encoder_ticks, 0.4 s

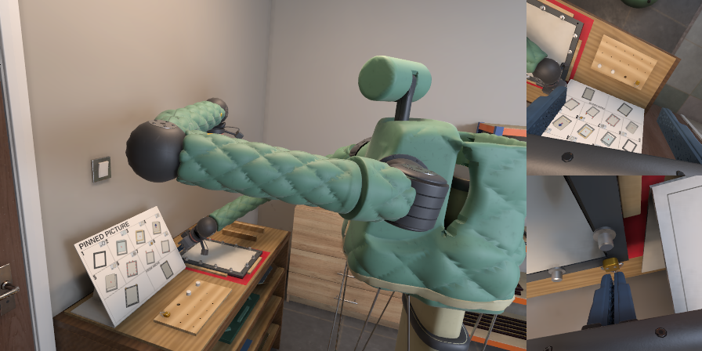R joints 55 51 -84 98 17 -57 83, 863 -338 60, 70 -14 -70, 20 98 0, 3. L joints 99 21 -85 110 -79 95 -90, 634 -97 511, 0 0 -100, 0 100 0, 110. Torso joints 858. Base. Camera 317 983 794, 13 -96 -25, -99 -15 6
2679,2630,1090,3159,2240,1402,2991,3,3179,2288,1082,3300,1146,3128,1021,110,858,0,0,2048

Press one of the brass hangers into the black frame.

2676,2627,1090,3153,2236,1405,2992,0,3179,2289,1082,3300,1146,3128,1021,110,858,0,0,2048
